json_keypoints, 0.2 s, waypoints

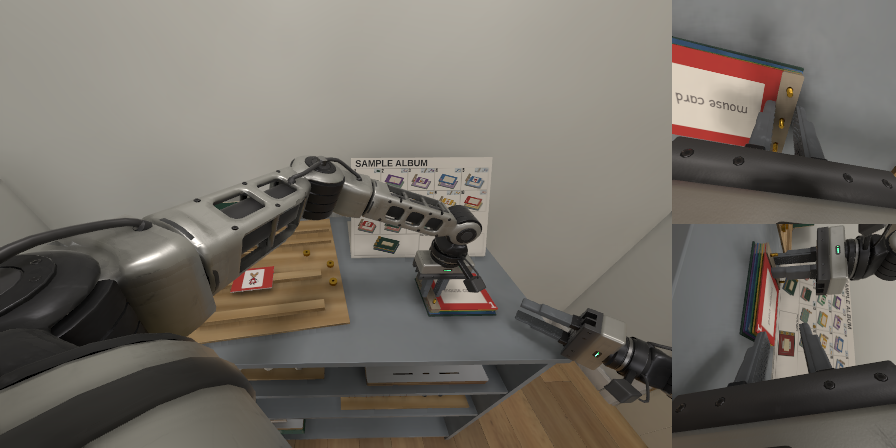R 570 -101 71, 12 98 -15, -14 17 98, 36. L 525 79 37, 0 0 -100, -63 78 0, 22. Base. Camera 108 53 508, 63 49 -60, 62 -79 0
{"right": {"points": [555.7, -218.8, 89.1, 573.6, -105.8, 43.1, 565.9, -96.3, 98.1]}, "left": {"points": [524.9, 78.1, 157.4, 512.3, 94.7, 37.4, 538.3, 62.3, 37.4]}, "base": [0.0, 0.0, 0.000]}

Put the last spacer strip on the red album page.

{"left": {"points": [524.9, 78.1, 157.4, 507.6, 100.6, 37.4, 542.9, 56.5, 37.3]}}
